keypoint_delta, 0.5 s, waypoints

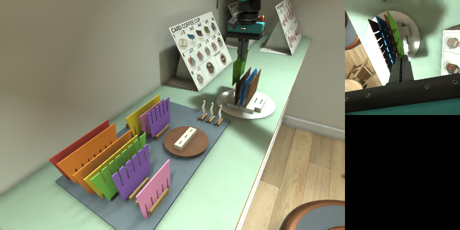R 239 276 743, 0 100 0, -84 0 54, 2. Camera 462, -3 57 82, 100 5 0

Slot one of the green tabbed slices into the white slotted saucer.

R499560500498500502506500498
